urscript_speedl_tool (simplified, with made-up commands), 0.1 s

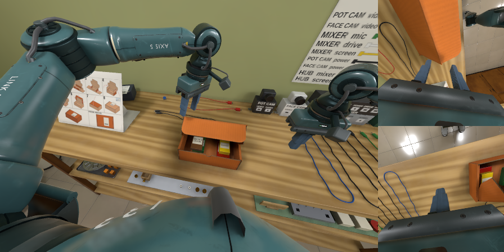R 336 323 248, 0 100 1, -98 0 20, 0. L -2 268 361, -20 98 1, -64 -12 -76, 48. Base. Head 12 44. Camera 507, 0 70 72, 100 0 0

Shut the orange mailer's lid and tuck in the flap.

right: speedl(in_tool([0.000, -0.006, 0.001, -0.03, 0.05, 0.03]), a=5)
right: rq_move(254)
left: speedl(in_tool([0.146, -0.062, 0.008, -0.71, 0.72, -1.30]), a=5)
left: rq_move(90)
set_base([0.000, 0.000, 0.00])
set_head([0.00, 0.00])
